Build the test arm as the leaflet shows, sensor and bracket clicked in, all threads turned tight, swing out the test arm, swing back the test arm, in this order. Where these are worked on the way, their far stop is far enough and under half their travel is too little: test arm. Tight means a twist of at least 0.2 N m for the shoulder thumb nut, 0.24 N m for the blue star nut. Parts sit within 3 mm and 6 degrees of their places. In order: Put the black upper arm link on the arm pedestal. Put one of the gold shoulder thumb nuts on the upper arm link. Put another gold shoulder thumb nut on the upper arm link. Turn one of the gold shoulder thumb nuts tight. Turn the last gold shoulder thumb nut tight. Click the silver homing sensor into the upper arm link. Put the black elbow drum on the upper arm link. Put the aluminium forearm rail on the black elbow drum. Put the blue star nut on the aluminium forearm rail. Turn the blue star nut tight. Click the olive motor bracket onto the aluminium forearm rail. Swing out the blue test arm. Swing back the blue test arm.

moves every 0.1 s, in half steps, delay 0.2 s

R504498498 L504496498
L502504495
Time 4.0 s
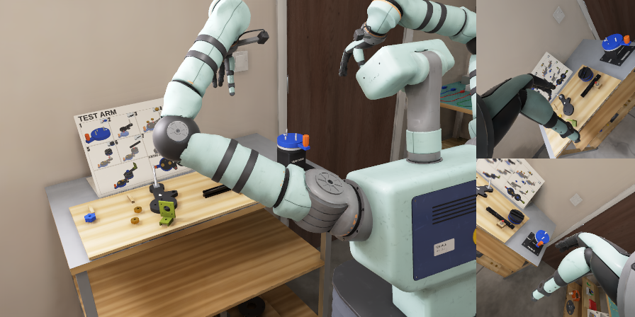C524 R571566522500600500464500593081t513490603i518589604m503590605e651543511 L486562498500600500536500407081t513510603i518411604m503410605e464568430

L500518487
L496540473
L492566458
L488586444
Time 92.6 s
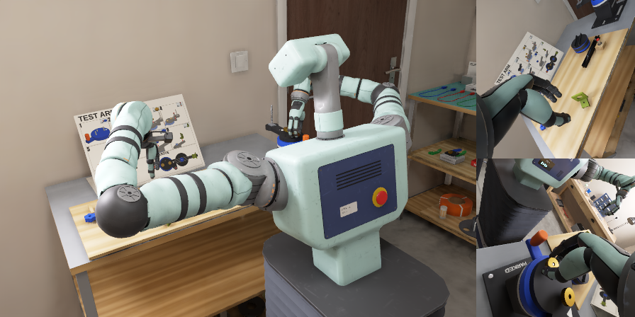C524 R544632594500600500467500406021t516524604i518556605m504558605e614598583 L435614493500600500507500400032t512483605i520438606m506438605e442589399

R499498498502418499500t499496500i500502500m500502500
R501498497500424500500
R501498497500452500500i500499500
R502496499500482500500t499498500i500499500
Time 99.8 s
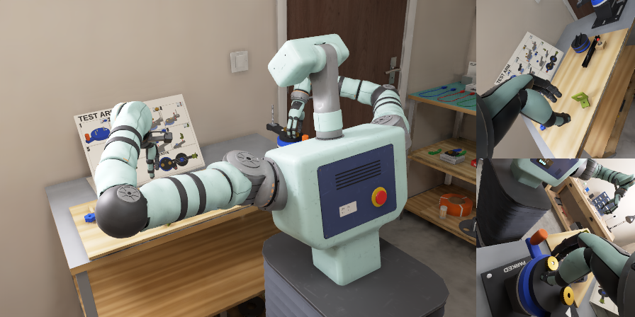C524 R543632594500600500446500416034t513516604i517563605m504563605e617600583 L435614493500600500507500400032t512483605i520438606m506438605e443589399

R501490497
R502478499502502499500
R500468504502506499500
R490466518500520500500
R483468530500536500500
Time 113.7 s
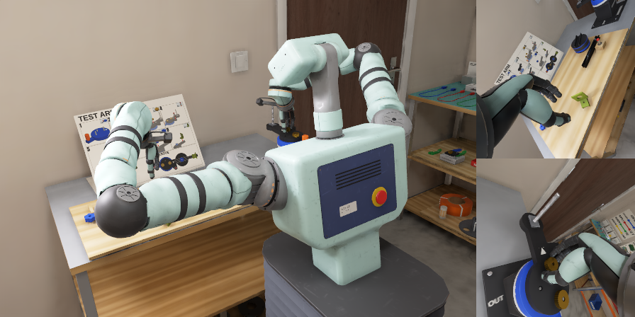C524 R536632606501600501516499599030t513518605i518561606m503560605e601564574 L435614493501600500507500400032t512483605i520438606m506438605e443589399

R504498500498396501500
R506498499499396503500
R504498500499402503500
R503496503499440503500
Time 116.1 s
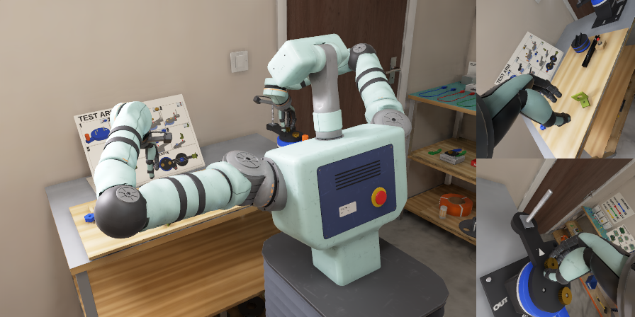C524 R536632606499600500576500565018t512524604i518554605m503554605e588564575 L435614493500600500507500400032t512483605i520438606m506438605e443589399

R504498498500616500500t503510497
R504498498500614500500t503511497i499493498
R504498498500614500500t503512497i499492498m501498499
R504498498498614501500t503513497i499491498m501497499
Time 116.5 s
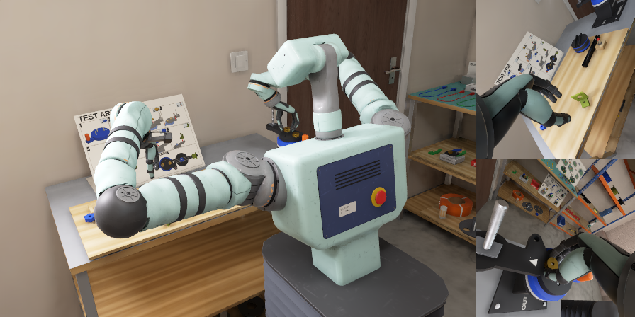C524 R536632606500600501596500471018t513524604i518555605m503554605e575570575 L435614493500600500507500400032t512483605i520438606m506438605e443589399

R504498498499612503500e512552525 Le497496503
R504498498501612502500t502512497
R504500498500614500500t501509498i499492498
R505500498498614501500t500507498i499493498m500498499
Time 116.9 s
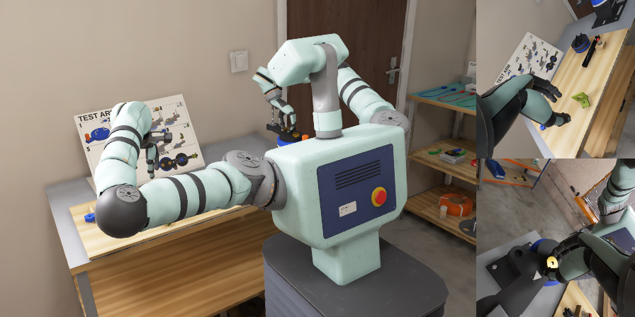C524 R536632606500600501550501413018t514525604i518556606m504554605e578580580 L435614493501600500507500400032t512483605i520438606m506438605e443589399

R505498498499614503500t500505499i499495499m500499500
R504498498501616502500t501504499i499496499m499500500
R502498499501616502500t501503499i499497499
R502498499502616504500
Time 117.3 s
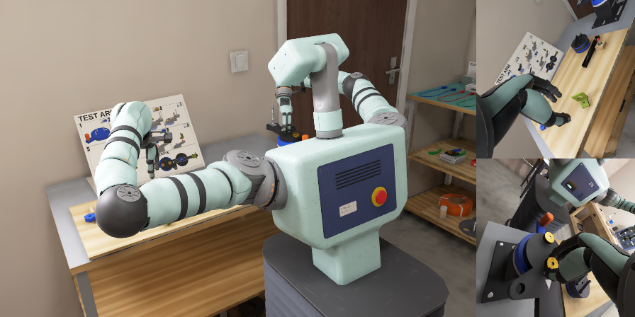C524 R536632606501600501455501411019t513524604i518556606m503555605e599592585 L435614493501600500507500400032t512483605i520438606m506438605e443589399

R501498497502616504500m501500500
R501498497500616504500t501506499i500494499m501499500
R502498499500616504500t502511498i500491498m501497499
R501498497502606504500t502514496i499489497m500496498
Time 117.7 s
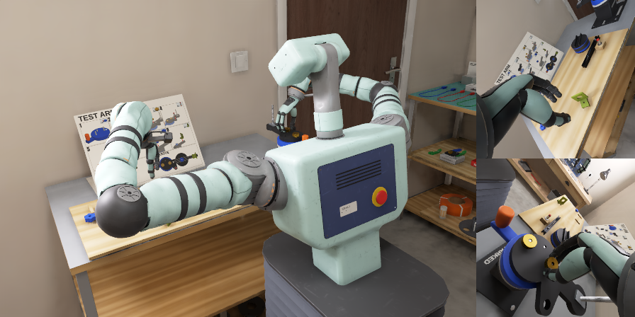C524 R537632606502600500405502468019t513524604i518556605m503555605e620598581 L435614493501600500507500400032t512483605i520438606m506438605e443589399

R499498498502564504500t502511497i499490497
R499498498502520504500t501508498i499492498m500497499
Rt501506498i499494498m500498499
Rt501505499i499495499m500499500
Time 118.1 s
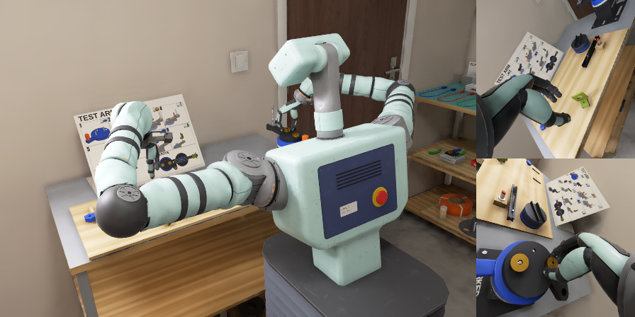C524 R536632606500600500402500518018t514524604i518555605m503554604e628596578 L435614493501600500507500400032t512483605i520438606m506438605e443589399

Rt500504499i500496499
R502496499500496500500t500502500i500499500
R502498499500486500500t500501500i500501500m500501500
R502498499502450499500t500499500i500501500
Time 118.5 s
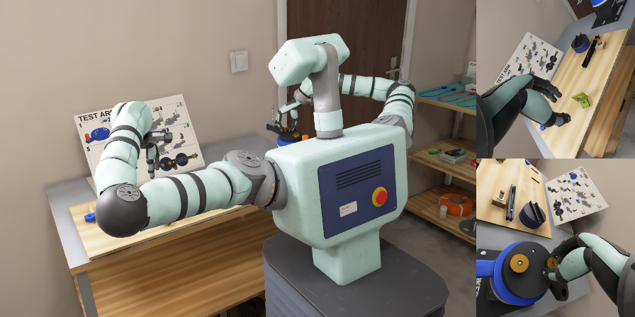C524 R536632606500600500401500517019t513523605i518556606m503554605e628596578 L435614493500600500507500400032t512483605i520438606m506438605e443589399

R502498499502414499500t500499500i500502500m500503500
R502498499500398500500t500498500i500502500m500503500
R501498497500394500500t500496500i500504500m500504500
R501496497499392498500m500502500
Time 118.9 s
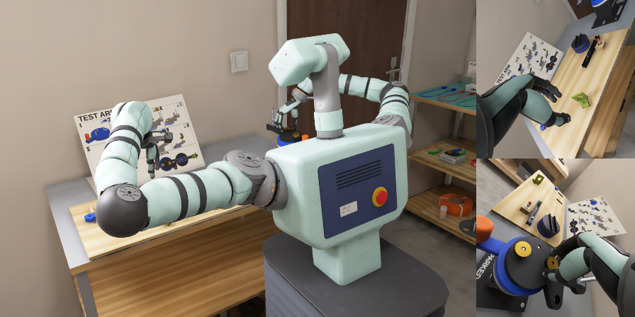C524 R537632606500600501407500463024t514522605i518558606m503557605e620598581 L435614493500600500507500400032t512483605i520438606m506438605e443589399

R501496497501392497500m500501500
R501496497502394499500m500501500
R501496497502394499500t499499500
R501496497501394497500
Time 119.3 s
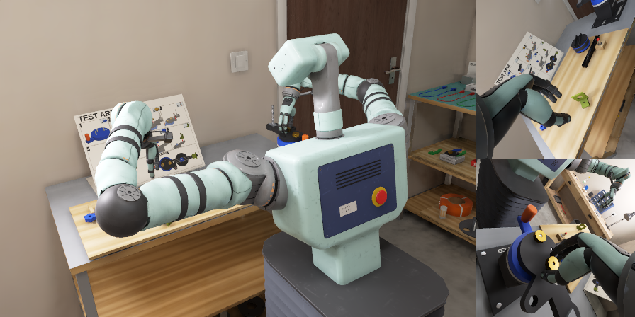C524 R537632606499600500464500407030t514518605i518561606m503559605e600593585 L435614493500600500507500400032t512483605i520438606m506438605e443589399

R501496497503394497500i500499500
R501494497504394498500
R502494499504394498500
R504496500503392497500
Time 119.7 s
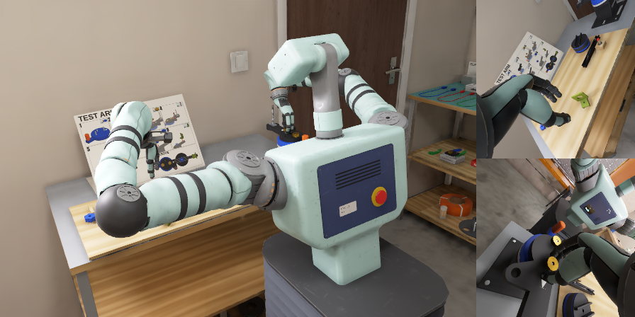C524 R536632606498600500542500409030t513518605i518561606m503560605e580582581 L435614493500600500507500400032t512483605i520438606m506438605e443589399

R506496499505392496500
R504496498504392498500
R504498500502394499500
R504498500502394499500
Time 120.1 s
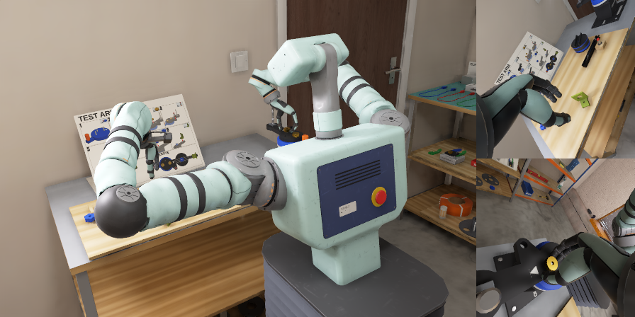C524 R536632606499600500595501469030t513518605i518560606m503560605e575572576 L435614493501600500507500400032t512483605i520438606m506438605e443589399

R504496498502394499500
R504496498502396499500e551480501
R502496499502396499500
R502498499500396500500
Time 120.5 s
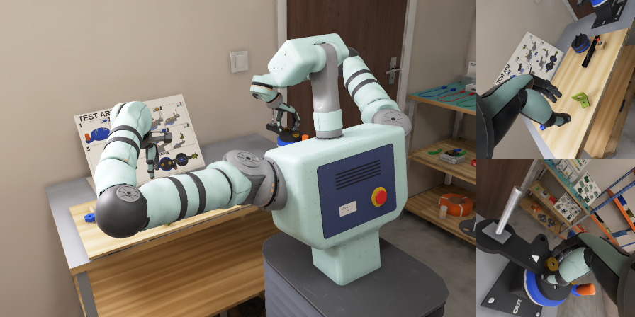C524 R536632606500600500588500547030t513518605i518560606m503560605e584565575 L435614493501600500507500400032t512483605i520438606m506438605e443589399

R502498499500396500500
R504496498500394500500
R504496498498396501500
R504496500498396501500
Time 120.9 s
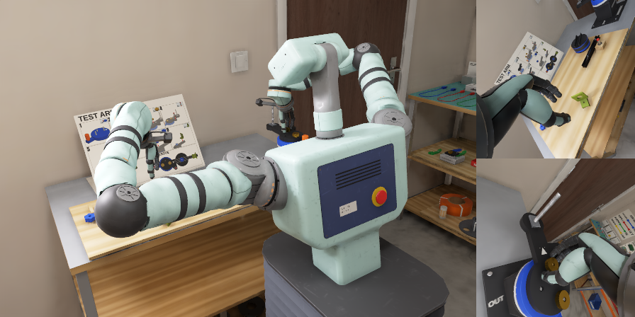C524 R536632606501600501526499597030t513518605i518560606m503560605e601564575 L435614493501600500507500400032t512483605i520438606m506438605e443589399

R504498500499396503500
R504498500499396503500
R505498502499402503500
R503496503499440503500
